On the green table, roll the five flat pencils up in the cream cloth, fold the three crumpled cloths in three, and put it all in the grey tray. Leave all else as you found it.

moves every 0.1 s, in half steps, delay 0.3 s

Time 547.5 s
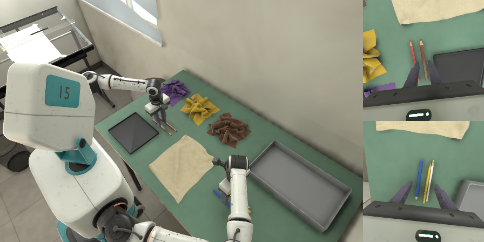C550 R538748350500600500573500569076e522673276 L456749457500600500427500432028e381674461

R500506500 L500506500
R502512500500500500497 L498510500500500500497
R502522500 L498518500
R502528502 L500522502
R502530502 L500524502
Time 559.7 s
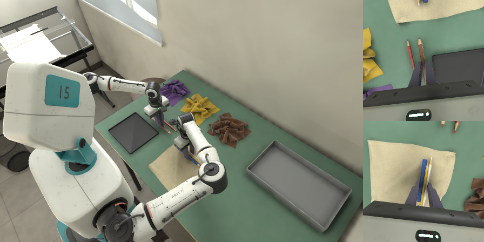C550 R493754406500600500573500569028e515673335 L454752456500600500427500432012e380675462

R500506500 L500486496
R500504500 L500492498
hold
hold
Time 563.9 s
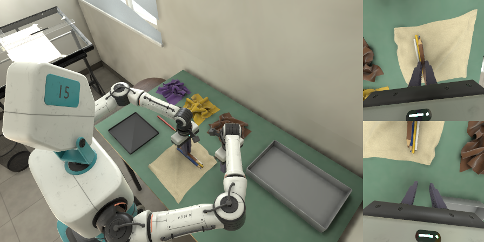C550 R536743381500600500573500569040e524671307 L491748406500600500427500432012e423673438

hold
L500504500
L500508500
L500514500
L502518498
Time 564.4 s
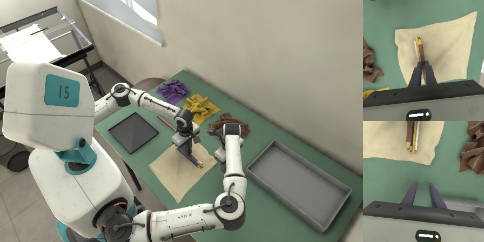C550 R536743381500600500573500569040e524670307 L492748405500600500427500432012e424673437

L502520498
L500520498
L500516498
L502510498
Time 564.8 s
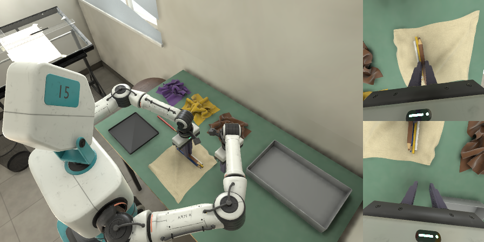C550 R536743381500600500573500569040e524670307 L492750405500600500427500432012e424675437

L502506500
L500502500
hold
hold
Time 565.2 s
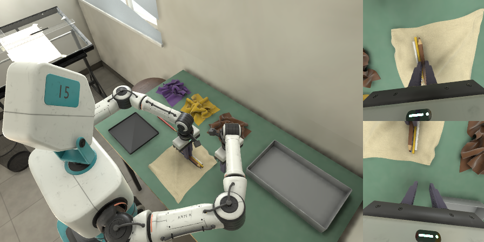C550 R536743381500600500573500569040e524670307 L492754405500600500427500432012e425677436

L500500500500500500508
hold
hold
hold
hold
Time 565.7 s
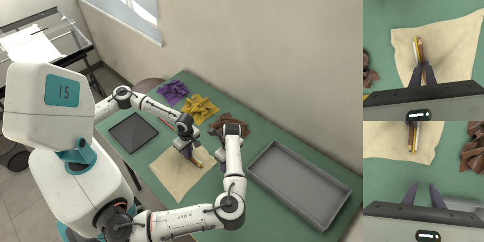C550 R536743381500600500573500569040e524670307 L492754405500600500427500432012e424677436

hold
L500494500
L500488500
L500480502
L498478502
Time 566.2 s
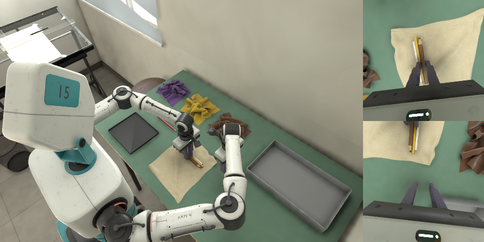C550 R536743381500600500573500569040e524670307 L492754405500600500427500432020e424677436

L498482502
L498486504
L495492513e493490507
L488496522e486488514
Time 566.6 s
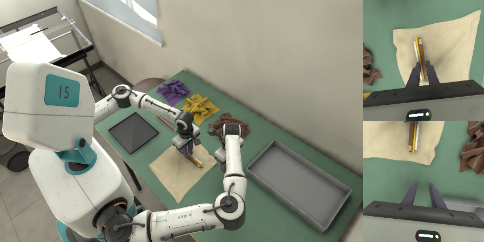C550 R536743381500600500573500569040e524670307 L492750405500600500427500432020e424675437

L480498537
L474500551
L467500564
L462500573
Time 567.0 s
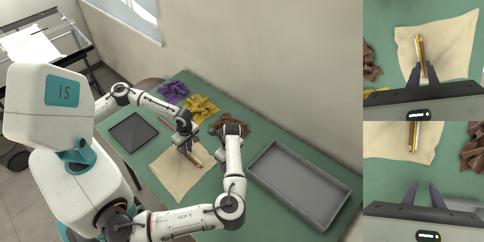C550 R536743381500600500573500569040e524671307 L491748407500600500427500432020e422673438

L459498579
L456500584e442498539
L454500586e442494535
L454500588e441494531
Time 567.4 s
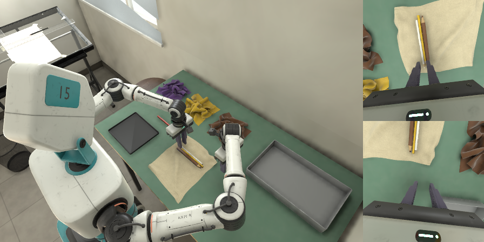C550 R536743381500600500573500569040e524671307 L484748421500600500427500432020e413674447

L456500584
L459500577
L464500569
L469500560
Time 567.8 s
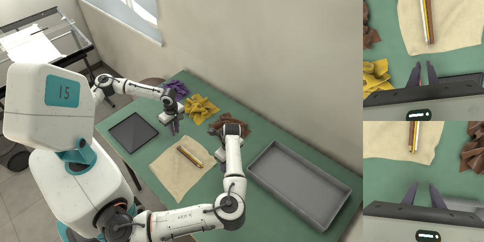C550 R536743381500600500573500569040e524671307 L474748440500600500427500432020e400673455

L475500545
L484500532
L490504519
L495510511
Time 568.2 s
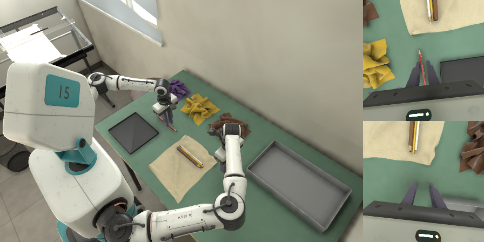C550 R536743381500600500573500569040e524671307 L466748454500600500427500432020e390674459

L497518508
L497524506
L497526506
L497524504
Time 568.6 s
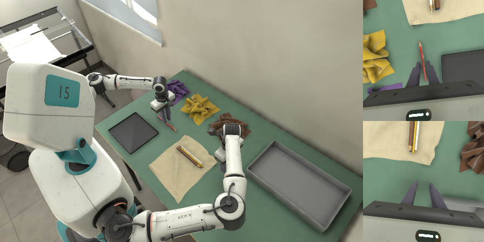C550 R536743381500600500573500569040e524671307 L463749461500600500427500432020e388675460

L498518502
L498514502
Re500500498 Le500496500
hold
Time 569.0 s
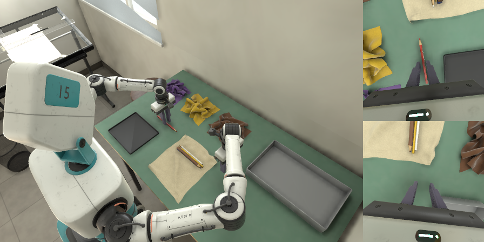C550 R536743381500600500573500569040e524671307 L462754462500600500427500432020e387677460

hold
hold
L500500500500500500497
hold
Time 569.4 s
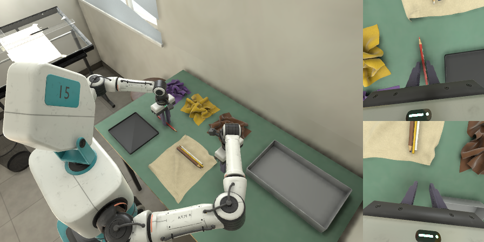C550 R536743381500600500573500569040e524671307 L462756463500600500427500432020e387677460

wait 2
L500500500500500500497
hold
L500500500500500500497
hold
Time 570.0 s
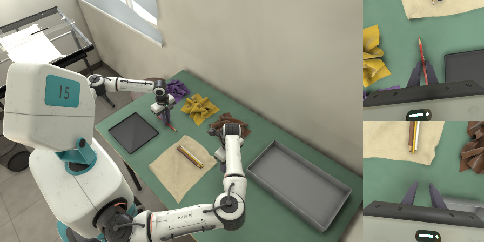C550 R536743381500600500573500569040e524671307 L462756463500600500427500432017e387677460

L500500500500500500497
hold
L500500500500500500497
hold
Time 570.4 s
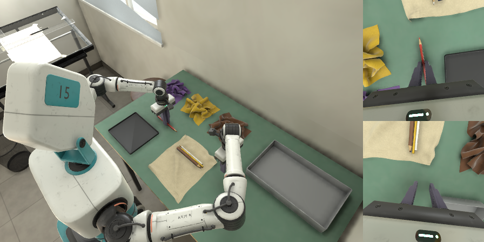C550 R536743381500600500573500569040e524671307 L462756463500600500427500432011e387677460

hold
hold
L502492498
L502484498
L503474496
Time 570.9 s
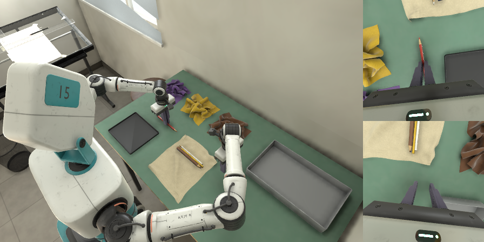C550 R536743381500600500573500569040e524671307 L462756463500600500427500432007e387677460

L503468494
L505470493
L505480491
L510490485
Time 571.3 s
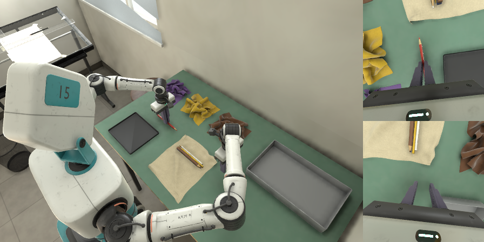C550 R536743381500600500573500569040e524671307 L462753462500600500427500432007e388676460

L517496476
L526498463
L534498450e535492486
Re500498502 L543498438
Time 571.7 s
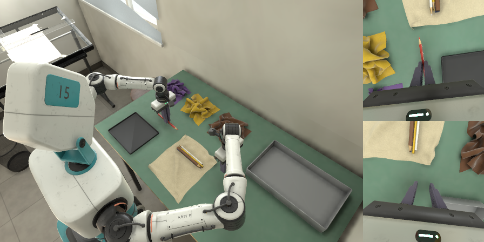C550 R536743381500600500573500569040e524671307 L464748459500600500427500432007e389674459

L548498430
L551500423
L553502421
L555500421
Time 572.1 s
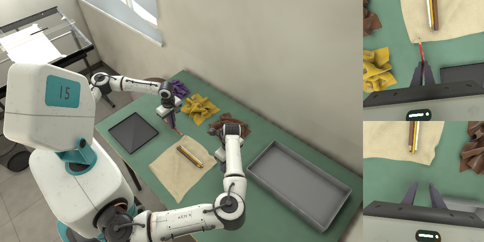C550 R536743381500600500573500569040e524671307 L473747447500600501427500432007e397673456

L555498421
L554498425
L548500430
L541502441e545500456
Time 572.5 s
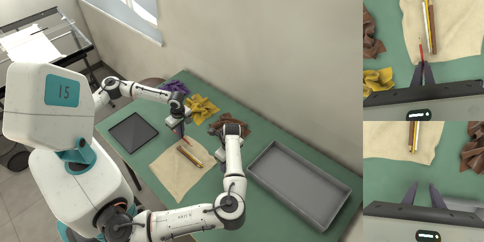C550 R536743381500600500573500569040e524670307 L484748429499600501427500432007e410673449

L535500452e532498464
L524498465e525502473
L516500478e516500482
L507500491
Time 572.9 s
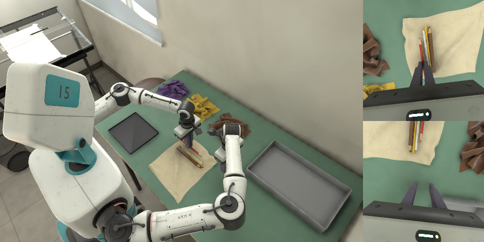C550 R536743381500600500573500569040e524671307 L494748416499600500427500432007e422674438

L502500498
L500500500
hold
hold
